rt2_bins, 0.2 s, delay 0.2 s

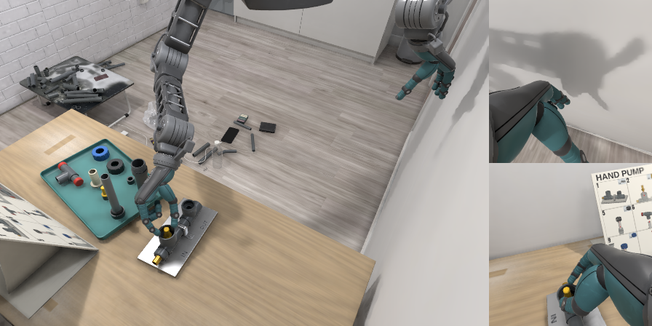R 603 -522 93, 64 17 -75, 25 -97 0, 15, tips 15 26 124, 15 68 125, 6 43 72, -10 40 65. L 557 128 317, -3 -6 -100, -8 -100 6, 96, tips 15 12 123, 21 -106 124, 4 -106 125, -13 -107 122. Base. Camera 1078 -514 766, -66 25 -71, 31 95 5

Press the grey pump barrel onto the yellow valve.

0 123 127 135 128 128 128 219 128 128 128 128 128 128 128 128 129 128 128 128 128 128 128 128 128 128 0 128 128 128 128 128 128 128 128 128 128 128 128 128 128 128
